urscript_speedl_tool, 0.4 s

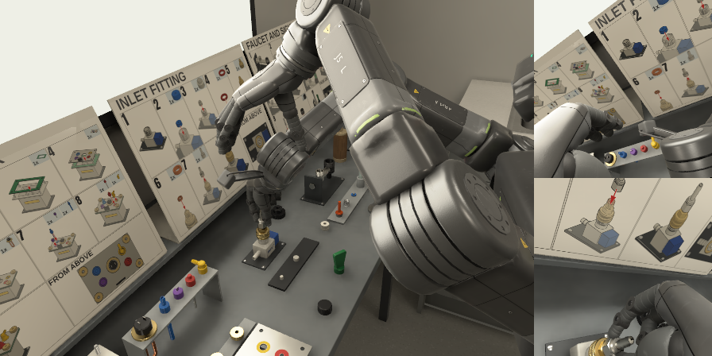R -44 541 750, 0 100 0, -35 0 94, 0, tips 7 37 124, 25 58 124, 6 45 72, -9 40 65, -21 40 58. L -21 288 601, 0 100 0, 97 0 -23, 96, tips 15 12 123, 21 -106 124, 4 -106 125, -13 -107 122, -28 -104 102. Base. Camera 638, -3 51 86, 100 6 0

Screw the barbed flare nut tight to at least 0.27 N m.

speedl(in_tool([0.000, 0.000, 0.000, 0.00, 0.00, 0.00]), a=5) # right
rq_move(248) # right
set_thumb([-0.028, -0.033, 0.005]) # right
set_index([0.008, 0.034, 0.012]) # right
set_middle([0.000, 0.000, 0.000]) # right
set_ring([0.000, 0.000, 0.000]) # right
set_little([0.000, 0.000, 0.000]) # right
speedl(in_tool([0.000, 0.000, 0.000, 0.00, 0.00, 0.00]), a=5) # left
rq_move(0) # left
set_thumb([0.000, 0.000, 0.000]) # left
set_index([0.000, 0.000, 0.000]) # left
set_middle([0.000, 0.000, 0.000]) # left
set_ring([0.000, 0.000, 0.000]) # left
set_little([0.000, 0.000, 0.000]) # left
set_base([0.000, 0.000, 0.000])
